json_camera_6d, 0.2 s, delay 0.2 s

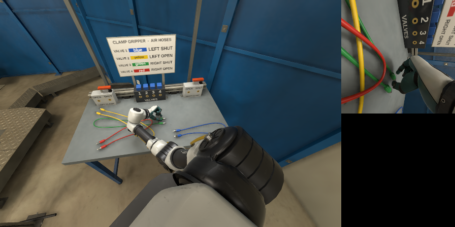R -71 28 849, 70 46 55, -1 -76 65, 12, tips 15 28 124, 16 66 125, 6 44 74, -10 40 66, -21 39 60. Base. Head -48 49. Camera 688, 0 -65 -76
{"arm": {"position": [-0.071, 0.028, 0.849], "rotation": [-0.718, 0.463, 0.520, -0.014, -0.756, 0.655], "gripper": 0.012, "thumb": [0.015, 0.028, 0.124], "index": [0.016, 0.066, 0.125], "middle": [0.006, 0.044, 0.074], "ring": [-0.010, 0.040, 0.066], "little": [-0.021, 0.039, 0.060]}, "base": [0.000, 0.000, 0.000], "head": [-0.839, 0.856]}

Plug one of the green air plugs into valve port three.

{"arm": {"position": [-0.072, 0.036, 0.859], "rotation": [-0.720, 0.461, 0.518, -0.014, -0.756, 0.654], "gripper": 0.012, "thumb": [0.015, 0.030, 0.124], "index": [0.015, 0.065, 0.125], "middle": [0.006, 0.044, 0.074], "ring": [-0.010, 0.041, 0.066], "little": [-0.021, 0.038, 0.060]}, "base": [0.000, 0.000, 0.001], "head": [-0.839, 0.856]}
